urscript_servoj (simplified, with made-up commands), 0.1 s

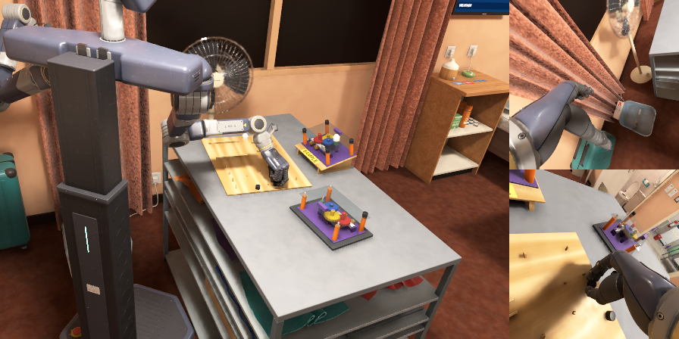R joints -31 43 86 86 -74 -69 61, 398 -444 26, 0 0 -100, -30 -95 0, 13, tips 15 30 124, 24 55 126, 6 62 125, -10 40 66, -22 39 60. L joints 93 67 -43 99 75 -100 -10, 367 495 324, 0 0 -100, -100 0 0, 96, tips 15 12 123, 21 -106 124, 4 -106 125, -13 -107 122, -28 -104 102. Torso joints 660. Base. Camera -1013 -669 924, 84 19 -52, 28 -96 10
right: servoj([-0.5486, 0.7529, 1.4986, 1.4958, -1.2991, -1.2121, 1.0613])
right: rq_move(221)
right: set_thumb([0.015, 0.030, 0.124])
right: set_index([0.024, 0.055, 0.126])
right: set_middle([0.006, 0.062, 0.125])
right: set_ring([-0.010, 0.040, 0.066])
right: set_little([-0.022, 0.039, 0.060])
left: servoj([1.6201, 1.1678, -0.7526, 1.7351, 1.3043, -1.7518, -0.1670])
left: rq_move(0)
left: set_thumb([0.015, 0.012, 0.123])
left: set_index([0.021, -0.106, 0.124])
left: set_middle([0.004, -0.106, 0.125])
left: set_ring([-0.013, -0.107, 0.122])
left: set_little([-0.028, -0.104, 0.102])
set_torso([0.660])
set_base([0.000, 0.000, 0.0000])

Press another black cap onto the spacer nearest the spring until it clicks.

right: rq_move(255)
right: set_thumb([0.016, 0.043, 0.122])
right: set_index([0.023, 0.052, 0.124])
right: set_middle([0.006, 0.055, 0.123])
right: set_ring([-0.010, 0.040, 0.064])
right: set_little([-0.021, 0.039, 0.057])
set_base([0.000, 0.000, -0.0001])
